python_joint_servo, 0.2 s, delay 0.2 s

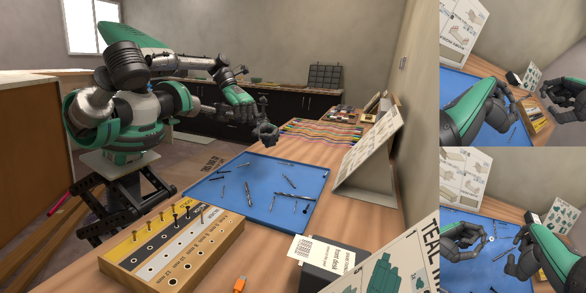R joints 143 11 -97 95 86 -92 107, 518 62 211, 10 9 -99, 91 -40 6, 12, tips 17 28 106, 18 67 108, 6 43 74, -10 40 66, -21 39 59. L joints 60 69 -45 110 147 -30 16, 546 116 162, -17 -98 -10, -99 17 0, 0, tips 18 -38 106, 19 -53 108, 7 -45 64, -10 -42 58, -22 -41 52. Torso joints 136. Base. Camera 862 -737 426, -46 83 -32, 87 49 4
right.servo_j([2.498, 0.191, -1.701, 1.663, 1.500, -1.609, 1.869])
right.gripper.move(0.012)
right.move_thumb(0.017, 0.028, 0.106)
right.move_index(0.018, 0.067, 0.108)
right.move_middle(0.006, 0.043, 0.074)
right.move_ring(-0.010, 0.040, 0.066)
right.move_little(-0.021, 0.039, 0.059)
left.servo_j([1.042, 1.201, -0.791, 1.919, 2.558, -0.528, 0.280])
left.gripper.move(0.000)
left.move_thumb(0.018, -0.038, 0.106)
left.move_index(0.019, -0.053, 0.108)
left.move_middle(0.007, -0.045, 0.064)
left.move_ring(-0.010, -0.042, 0.058)
left.move_little(-0.022, -0.041, 0.052)
torso.move(0.136)
base.move(0.000, 0.000, 0.000)

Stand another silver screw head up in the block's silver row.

right.servo_j([2.473, 0.107, -1.711, 1.561, 1.488, -1.607, 1.832])
right.gripper.move(0.013)
right.move_index(0.018, 0.066, 0.108)
right.move_ring(-0.010, 0.041, 0.065)
left.move_thumb(0.018, -0.040, 0.105)
left.move_index(0.020, -0.049, 0.106)
left.move_middle(0.007, -0.044, 0.065)
left.move_ring(-0.010, -0.042, 0.057)
left.move_little(-0.021, -0.040, 0.053)
